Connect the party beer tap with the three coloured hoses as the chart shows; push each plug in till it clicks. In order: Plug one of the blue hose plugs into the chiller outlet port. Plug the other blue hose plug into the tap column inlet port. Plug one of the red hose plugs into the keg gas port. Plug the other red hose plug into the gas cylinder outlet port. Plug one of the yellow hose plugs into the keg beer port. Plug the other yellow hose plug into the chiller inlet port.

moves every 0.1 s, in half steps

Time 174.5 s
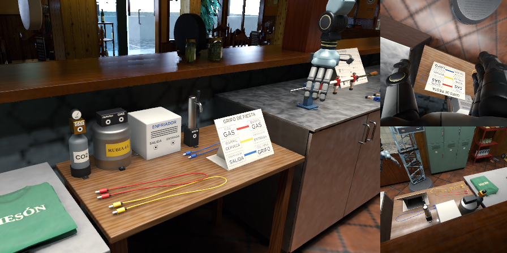C521 R637584585500600500444500417152t500408676i530590678m500590678r470590678e654408544

hold
Ri500503499r500503499
Ri500513494r500513494
Ri500520490r500520490
Ri500527483r500527483
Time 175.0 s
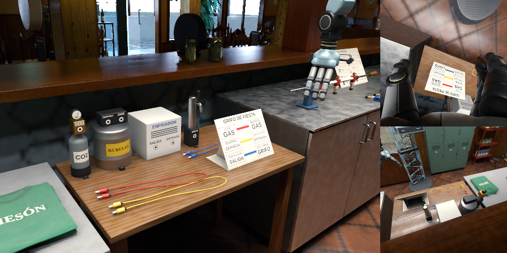C521 R637584585500600500444500417152t500408676i530606671m500590678r470606671e654408544

Ri500521485r500521485
Ri500514489r500514489
Ri500507494r500507494
hold
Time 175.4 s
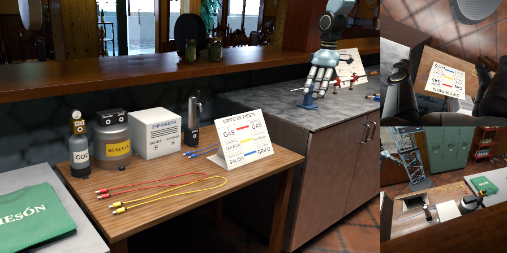C521 R637584585500600500444500417152t500407676i530624657m500590678r470624657e654408544

hold
R500488500t500504500m500497500
R500470500t500507500m500493500
R501466498t500510500m500490500
Rt500510499m500490499
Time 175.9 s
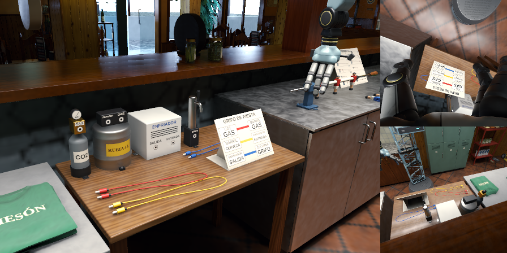C521 R637580585500600500444500417145t500414676i530625657m500583679r470625657e655404541

Rt500509499m500490499
Rt500508500m500490500
R499500502t500507500m500490500
Rt500506500m500489500
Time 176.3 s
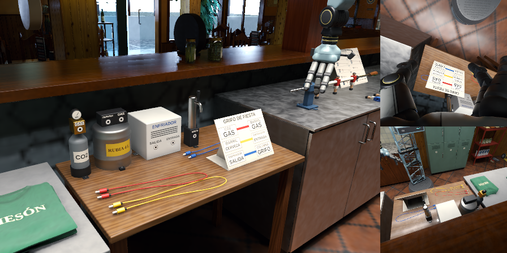C521 R637579585500600500444500417121t500425676i530625657m500570678r470625657e655404541

Rt500507500m500489500 B504500500
Rt500507500m500489500 B514500500
R497500501t500508499m500489500 B528500500
Rt500509500m500489500 B541500500
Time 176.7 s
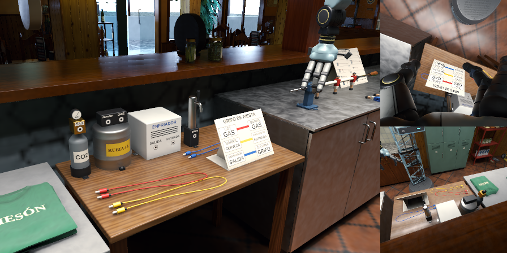C521 R633579588499600500444500417100t500433676i530625657m500556678r470625657e651404544

Rt500509500m500489500 B551500500
Rt500509500m500489500 B559500500
Rt500509500m500488500 B564500500
Rt500509500m500488500 B565500499
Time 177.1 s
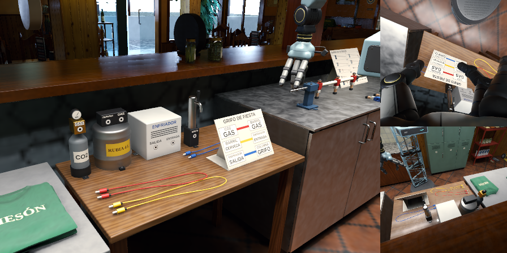C521 R613579601499600500444500417077t500442676i530625657m500543678r470625657e631404557

Rt500509500m500488500 B562500499
Rt500510500m500488500 B556500500
Rt500511500m500488500 B546500500
Rt500511500m500489500 B535500500
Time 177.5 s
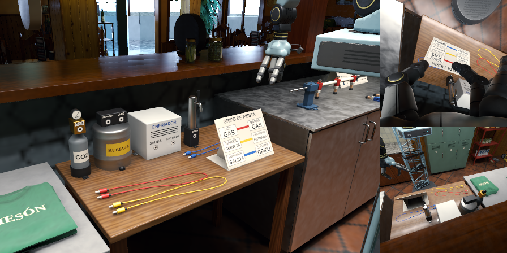C521 R594579614500600500444500417051t500453676i530625657m500528678r470625657e612404570

Rt500512500m500495500 B521500500
Rt500512500m500496500
Rt500512500
Rt500512500m500499500
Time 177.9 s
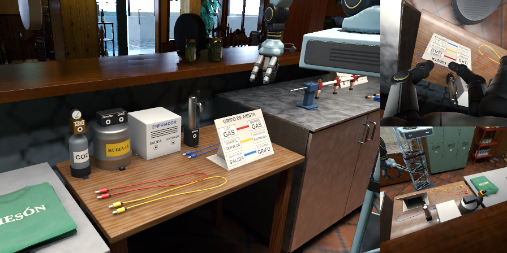C521 R590579617500600500444500417031t500467676i530625657m500521678r470625657e607404573

Rt500503499m500496499
Rt500511496i500496504m500482493r500496504
Rt500503500i500501500m500501500r500501500
Rt500502500i500501500m500501500r500501500
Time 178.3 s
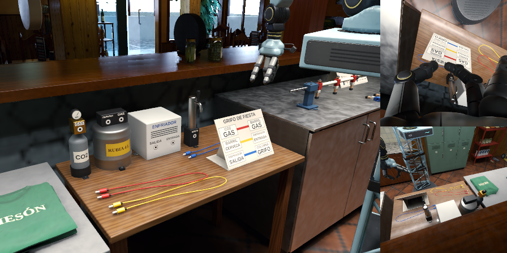C521 R590579617500600500444500417012t500476674i530624658m500511675r470624658e608404573

Rt500500501m500510503
Rt500501501
hold
hold
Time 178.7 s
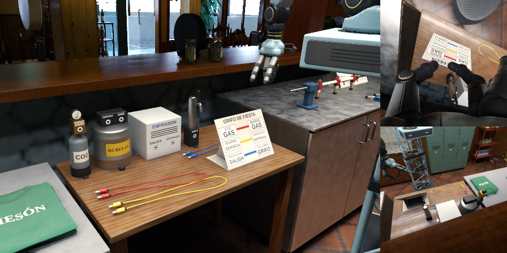C521 R590579617500600500444500417021t500476676i530624657m500521677r470624657e608404573

R500506500e500506500
R500520500e500520500
R500536500e500536500
R500548500e499546502
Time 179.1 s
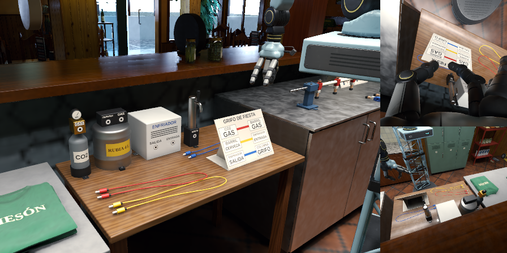C521 R590583617500600500444500417021t500476676i530624657m500521678r470624657e608408573

R500556500e499552506
R500554500e497550505
R500546500e499544502
R498538499e501538498
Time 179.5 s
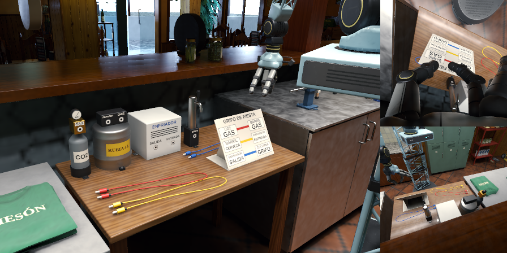C521 R590594617500600500444500417021t500476676i530624657m500521678r470624657e607418574

R499538497e501538498
R500540500e501540498
R500540500e501542498
R500534500e501536494
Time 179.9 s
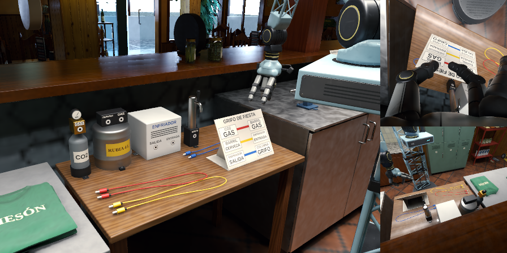C521 R590602617500600500444500417021t500476676i530624657m500521678r470624657e608427574

R501520498e502524492
hold
hold
hold
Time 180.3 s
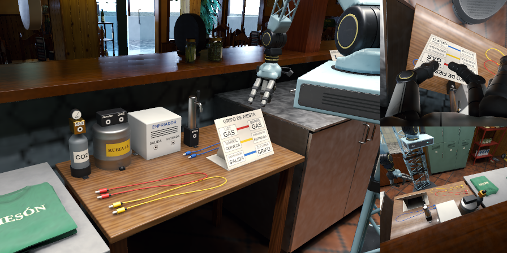C521 R590605617500600500444500417021t500476676i530624657m500521678r470624657e608430573

hold
hold
R484484475
R465468451
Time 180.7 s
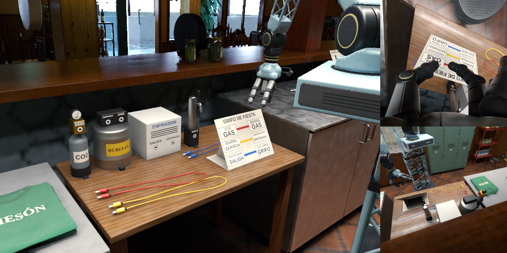C521 R589604616500600500444500417021t500476676i530624657m500521678r470624657e607429572

R443462434
R429470431500498500500
R415490443500492500500
R404512458498482499500
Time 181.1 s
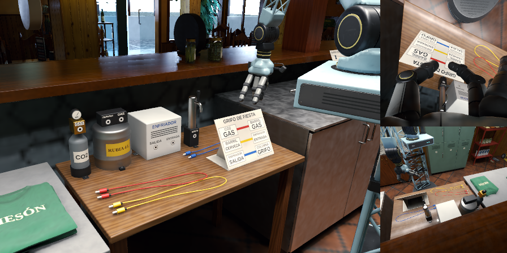C521 R575598603499600501446501416021t500476676i530624657m500521678r470624657e597422562

R400536474499474497500
R398548489501470498500
R401554497500468500500
R402556500500466500500
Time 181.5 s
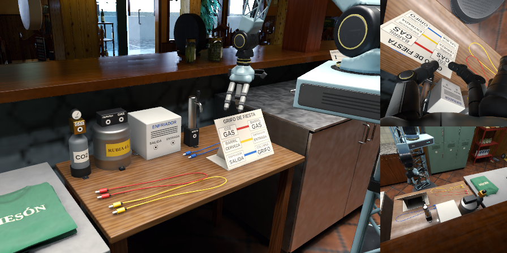C521 R554607599501600501464501407021t500476676i530625657m500521678r470625657e582430565

R404558499501466498500e422558514
R402558498503466499500e420558508
R402556498503466499500e425560507
R403556501502468501500e431560505
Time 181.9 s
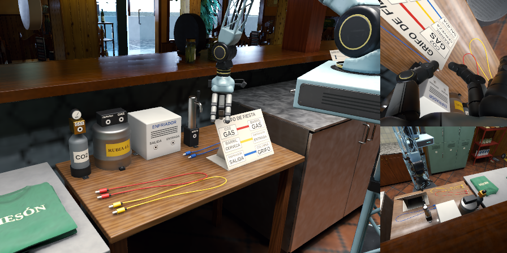C521 R533619599502600501489501401021t500476676i530625657m500521678r470625657e566443568

R405558502502468501500e435564505
R407560503502468501500
R416570506503466499500
R430582514503466499500
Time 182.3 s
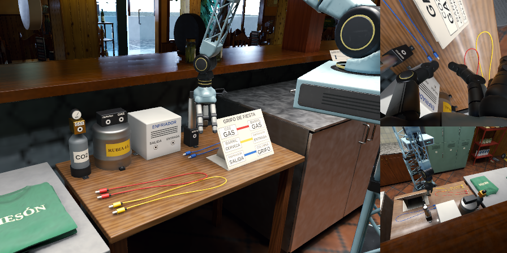C521 R514632600502600502512502401021t500476676i530625657m500521678r470625657e553458571

R449594522502466501500
R472600530502468501500
R497600535502470501500
R510594535502470501500
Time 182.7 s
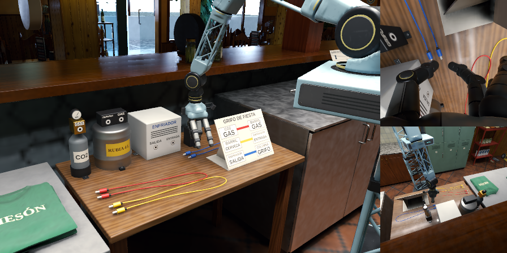C521 R507652606502600503535502406021t500477676i530625657m500521678r470625657e548478578

R516576529502476501500
R513556521502484501500
R509528512
R504510505502498501500
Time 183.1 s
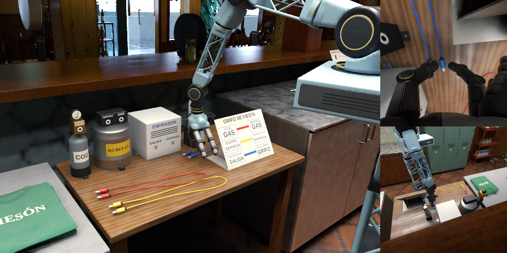C521 R510665610502600503547502412021t500477676i530625657m500521678r470625657e550490583

hold
hold
R490514497499488502500
R483528493497476505500
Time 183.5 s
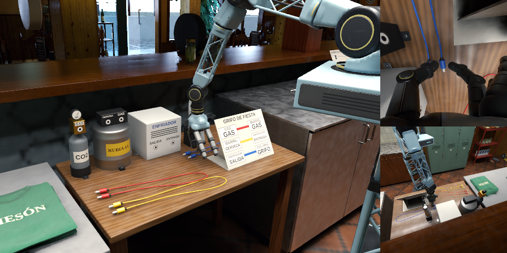C521 R509666610501600504550503413021t500477676i530625657m500521678r470625657e550491583

R486536492496474507500
R493534496499480506500
R497528498500488504500
R498522499
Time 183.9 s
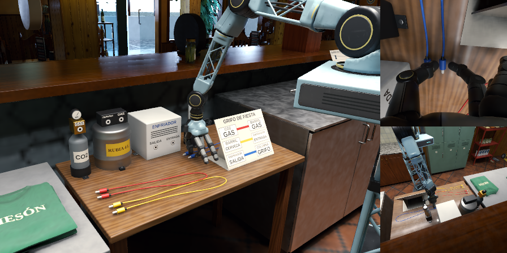C521 R507673609497600502562503422021t500477676i530625657m500521678r470625657e552498586

hold
hold
hold
hold
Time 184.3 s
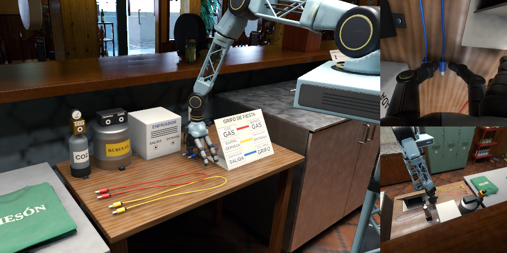C521 R507674609497600502562504422021t500477676i530625657m500521678r470625657e553499586

hold
Rt500504500m500498501
Rt500505500m500496501
Rt500505500m500495500
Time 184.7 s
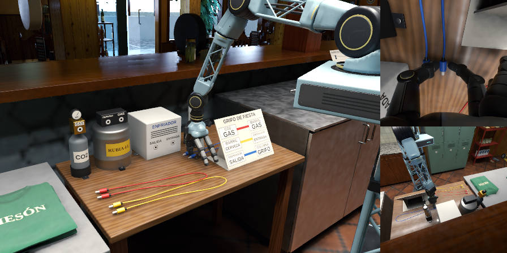C521 R507674609497600502562504422017t500479676i530625657m500520678r470625657e553499586

Rt500501500m500498500
Rt500504499i500498502m500494498r500498502
Rt500506497i500494505m500490496r500494505
Rt500508497i500493506m500488495r500493506
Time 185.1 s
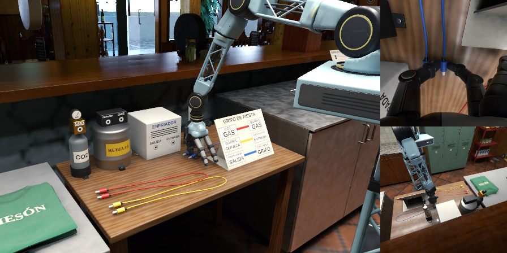C521 R507674609497600502562504422012t500481676i530622659m500517678r470622659e553499586

Ri500492506r500492506
R496500491t500508497i500492506r500492506
R487496474i500492506r500492506
R483494456500496500500i500492505r500492505
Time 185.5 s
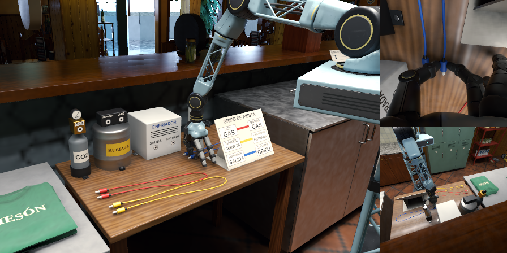C521 R506674607497600502562504422011t500482676i530613666m500516678r470613666e551499585

R486494442501492498500i500492505r500492505
R497498436501486498500i500492505r500492505
R505502434501482498500i500492505r500492505
R512502441501484498500i500492504r500492504
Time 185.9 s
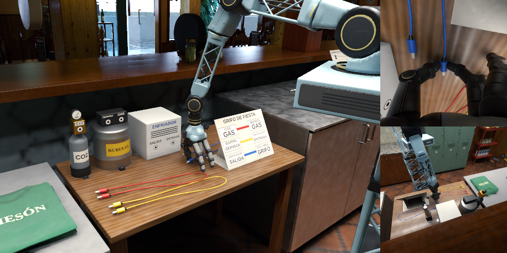C521 R505674595497600503569504428011t500482675i530603672m500516678r470603672e543495578

R511500451500486500500
R509500468498490499500i500495502m500489496r500495502
R503502486
R502502497
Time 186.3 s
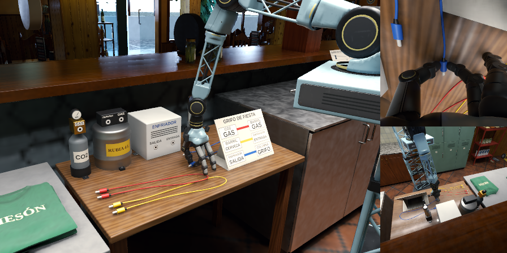C521 R506674587497600502574503433011t500482675i530596675m500516678r470596675e539493575

hold
hold
Rt500506498i500502499m500490497r500502499
Rt500502499i500513493m500496498r500513493
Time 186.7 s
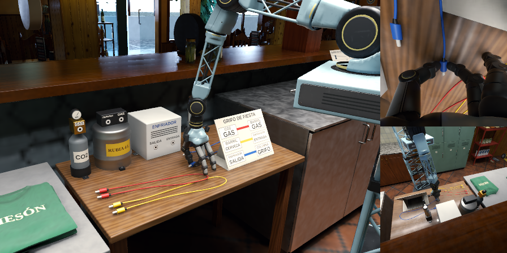C521 R506674587498600502574503433011t500482676i530596675m500516678r470596676e539493575

R500500500502500501500t500497500i500520488m500502500r500525485
Rt500495500i500521486m500504500r500521487
Ri500518487m500504500r500515489
R500500500r500508493
